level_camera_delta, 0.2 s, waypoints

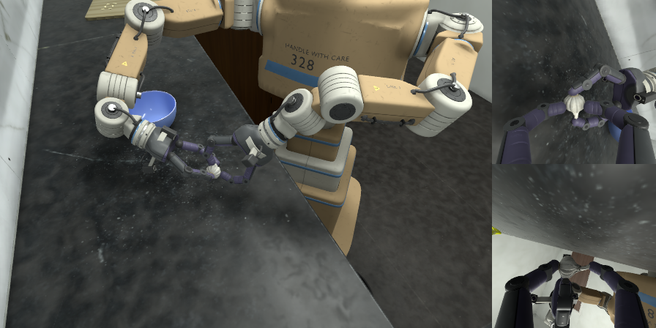R -88 507 460, 86 45 -22, 9 29 95, 45, tips 0 -31 146, 0 31 146. L -78 501 448, -76 65 -2, -62 -71 32, 24, tips 0 21 130, 0 -19 131. Camera 1401, -1 73 68, 100 2 0

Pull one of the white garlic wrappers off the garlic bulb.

R500500500501501500485t500508498i500486497 L501499500500500500495t500499499i500504498
